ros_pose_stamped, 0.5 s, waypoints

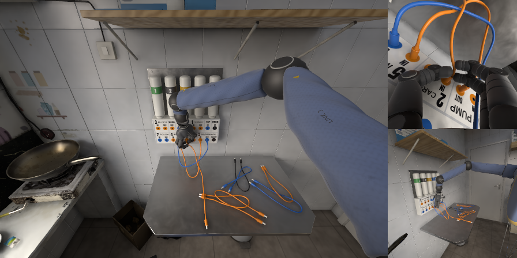R 898 150 201, 33 -5 -94, -61 75 -25, 1, tips 0 -11 157, 15 13 160, -15 12 160. Base. Head 7 31. Camera 143 8 773, 85 11 -51, 13 -99 0
pose: {position: {x: 0.8984, y: 0.1503, z: 0.2005}, orientation: {x: -0.345, y: 0.923, z: -0.082, w: 0.151}}
gripper: {position: 0.0007}
thumb: {thumb_x: 0.0000, thumb_y: -0.0105, thumb_z: 0.1569}
index: {index_x: 0.0152, index_y: 0.0130, index_z: 0.1601}
middle: {middle_x: -0.0152, middle_y: 0.0123, middle_z: 0.1604}
base: {forward: 0.0000, left: 0.0000, turn_left: 0.000}
head: {pan: 0.130, tilt: 0.537}

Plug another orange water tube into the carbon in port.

pose: {position: {x: 0.9019, y: 0.1487, z: 0.1991}, orientation: {x: -0.340, y: 0.925, z: -0.085, w: 0.149}}
gripper: {position: 0.0006}
thumb: {thumb_x: 0.0000, thumb_y: -0.0094, thumb_z: 0.1567}
index: {index_x: 0.0152, index_y: 0.0086, index_z: 0.1590}
middle: {middle_x: -0.0152, middle_y: 0.0075, middle_z: 0.1588}
base: {forward: 0.0003, left: 0.0001, turn_left: 0.001}
head: {pan: 0.129, tilt: 0.538}
